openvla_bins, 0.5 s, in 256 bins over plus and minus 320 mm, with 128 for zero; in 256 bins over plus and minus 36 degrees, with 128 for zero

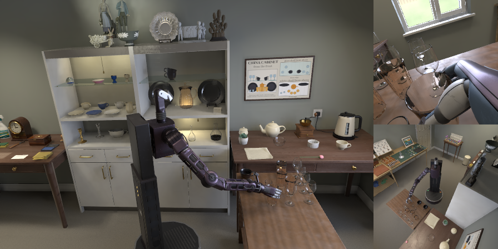R 557 422 1667, 51 28 81, 81 16 -57, 80, tips 12 -11 103, 18 87 105, 3 77 105, -10 76 102, -23 90 84. Base. Camera 1790, -6 -94 -35

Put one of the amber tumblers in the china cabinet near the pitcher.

128 128 128 128 128 128 171 128 142 128 128 120 129 128 122 127 128 127 128 128 128 128 128 128 128
